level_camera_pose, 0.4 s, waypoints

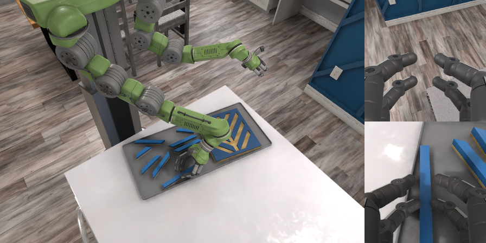R 10 1067 527, -60 68 -42, -57 0 82, 21, tips 18 -19 147, 18 19 147, -18 14 145, -18 -14 145. L 440 985 1096, 72 67 20, 27 0 -96, 21, tips 18 19 146, 18 -19 147, -18 -19 147, -18 19 147. Base. Camera 1108, 1 80 60, 100 -1 0
R503767382440568458443500582021t500500500i500500500m500500500r500500500 L610746524572567520527500404021t500500500i500500500m500500500r500500500 B500500500

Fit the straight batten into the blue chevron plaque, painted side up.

R503761382439568459444500583022m500483492r500517492
